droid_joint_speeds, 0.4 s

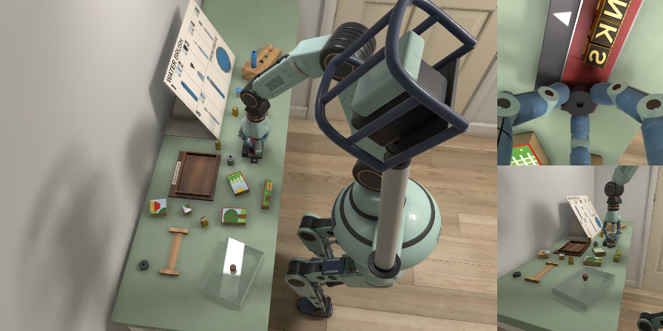R joints 12 8 125 4 36 167, 343 -79 46, 0 0 -100, -100 5 0, 22, tips 0 -19 147, 16 10 146, -16 9 147. Torso joints 187. Base. Camera 90 792 1243, 17 -54 -82, -95 -30 0

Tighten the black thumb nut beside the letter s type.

[0.00, -0.01, 0.00, 0.00, 0.02, -0.57, 0.83, 0.000, -0.027, 0.009, 0.032, 0.016, 0.013, -0.034, 0.023, 0.015, 0.000, 0.000, 0.000, 0.000]
